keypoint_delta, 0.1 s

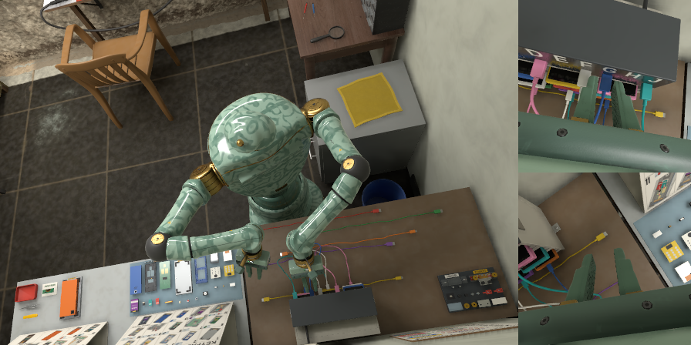R -269 1358 165, -11 87 -48, -98 0 22, 25. L -69 1362 115, 10 77 -64, -99 1 -14, 19. Base. Camera 1577, -17 91 38, 98 18 0

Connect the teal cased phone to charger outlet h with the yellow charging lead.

R513518479477494491481494503 L523488510517499498515500507 B500500500
